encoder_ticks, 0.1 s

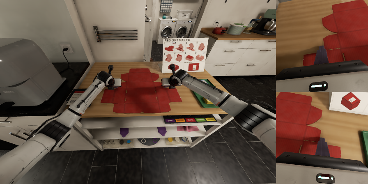R joints 62 31 -67 71 40 -58 42, 712 -220 877, 62 1 -78, 2 -100 0, 0. L joints 46 14 -37 72 16 -71 31, 704 176 877, 63 1 -78, 2 -100 0, 0. Torso joints 392. Base. Head 0 45. Camera 151 0 1364, 71 0 -70, 0 -100 0
2751,2395,1286,2855,2506,1384,2523,0,2574,2211,1632,2871,2232,1240,2405,0,392,0,0,2048,2047,2557

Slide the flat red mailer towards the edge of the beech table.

2712,2469,1282,3019,2471,1330,2609,0,2503,2260,1635,3023,2231,1172,2436,0,391,0,0,2048,2046,2557
